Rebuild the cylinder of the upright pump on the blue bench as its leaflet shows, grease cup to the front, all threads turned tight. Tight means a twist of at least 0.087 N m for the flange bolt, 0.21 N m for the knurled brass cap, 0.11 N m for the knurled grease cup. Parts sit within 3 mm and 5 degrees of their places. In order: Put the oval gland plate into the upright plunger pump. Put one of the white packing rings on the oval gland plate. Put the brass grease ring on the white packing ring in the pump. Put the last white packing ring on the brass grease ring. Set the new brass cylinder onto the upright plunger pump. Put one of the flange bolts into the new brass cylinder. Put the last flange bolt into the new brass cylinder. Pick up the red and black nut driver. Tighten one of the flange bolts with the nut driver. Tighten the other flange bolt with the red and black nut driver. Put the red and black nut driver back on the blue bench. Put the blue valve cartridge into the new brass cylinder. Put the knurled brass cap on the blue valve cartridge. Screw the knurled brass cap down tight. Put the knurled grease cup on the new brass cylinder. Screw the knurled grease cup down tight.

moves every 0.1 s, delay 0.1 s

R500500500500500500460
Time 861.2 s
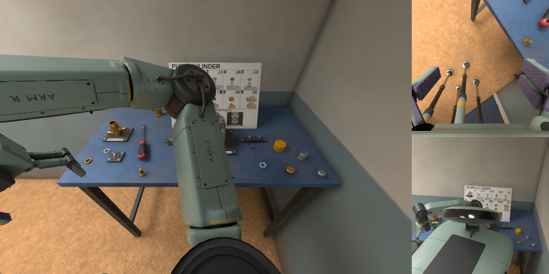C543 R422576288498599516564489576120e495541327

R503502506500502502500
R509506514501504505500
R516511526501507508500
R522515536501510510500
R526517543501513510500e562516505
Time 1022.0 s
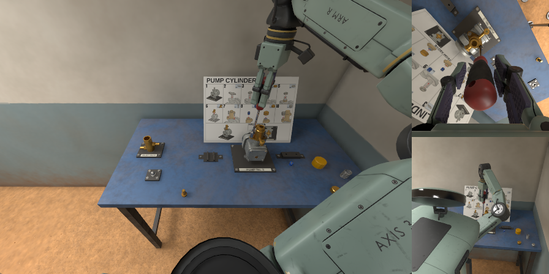C543 R549558358500600500437500422047e579530279

R500500500500445500500e507520513
R500500500500445500500
R500501500500445500500e503513509
R500500500500445500500e501505504
R500500500500446500500e500501501
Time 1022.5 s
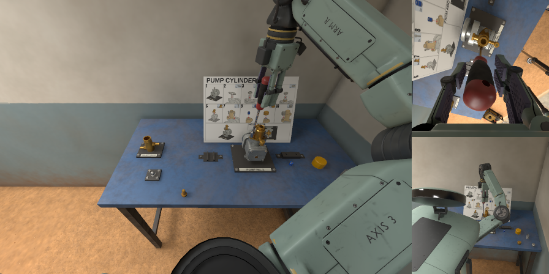C543 R549558358500600500543500410047e582539284

R499500500500445500500e500499500
R499500500500447500500e499498500
R500500500500446500500e500500499
R500500500501445500500e500500500
R500500500501445500500e500500500
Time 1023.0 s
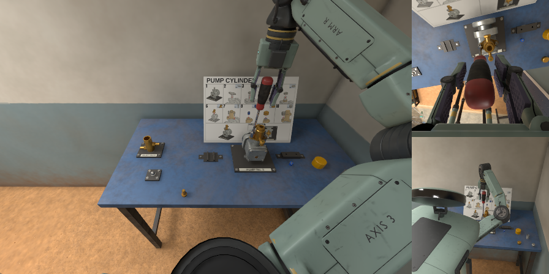C543 R549559358500600500599500490047e582539285

R500500500500445500500e500499500
R500500500500446500500e500499499
R500500500500446500517e499498500
R500500500500445500500e499499500
R500500500501450501500e501502500
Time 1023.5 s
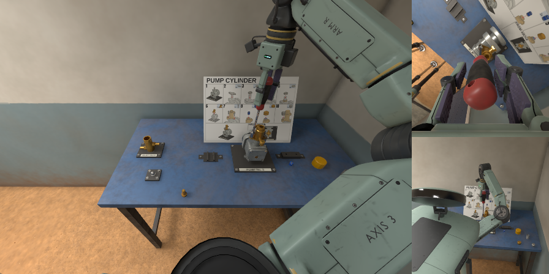C543 R549558358500600500560500580049e582539284

R501499500504468509500
R502499499506489519500e516521490
R503499499506499525500e519520481
R502499499507500526500e519522480
R501498500507500526500
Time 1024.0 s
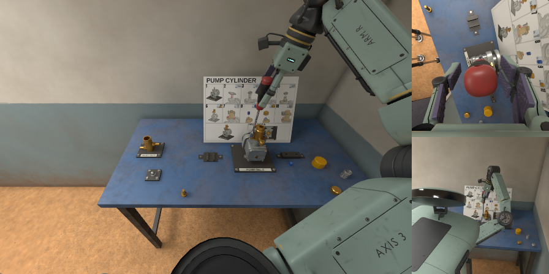C543 R549558358471596507525501597064e587545280

R502499500506500527500
R503499500506500526500
R502498499507500526500
R502497499507501527500
R502497500506500526486
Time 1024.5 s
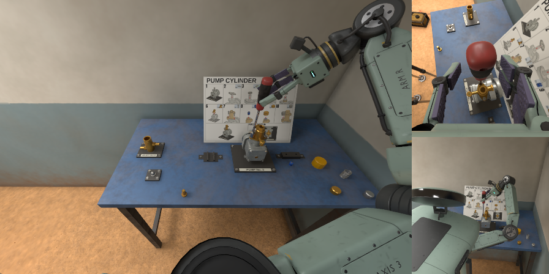C543 R550557357429569518524500597064e596566274

R502498500506500525500
R502498500505500521500
R502499499503500514500e501521495
hold
hold
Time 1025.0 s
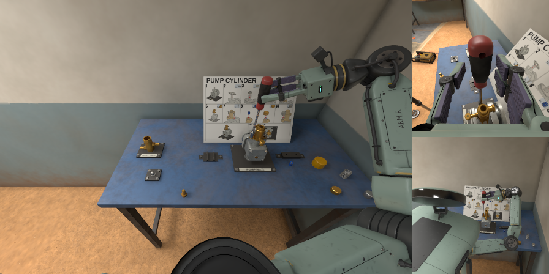C543 R551556357410538522524501597050e597585271

hold
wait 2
R500500500500500500492
R500500501500500500472
hold
R500500500
